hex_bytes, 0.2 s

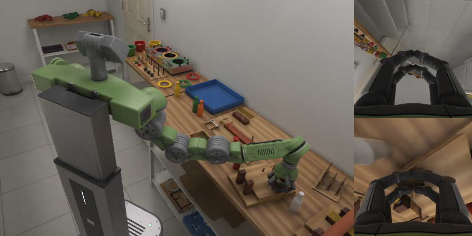R 495 908 724, 0 100 0, -96 0 27, 0, tips 18 -7 131, 18 6 132, -18 9 131, -18 -9 131. L -612 774 1422, -2 71 71, -86 35 -38, 0, tips 18 8 146, 18 -5 146, -18 -6 146, -18 7 146. Base. Camera 961, 2 59 80, 100 -4 0

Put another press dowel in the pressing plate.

800800800800800800FFF8007F87EC8007F17F08007ED7F18008127F5800800800800800800FFF800800800800800800800800800800800800800800800
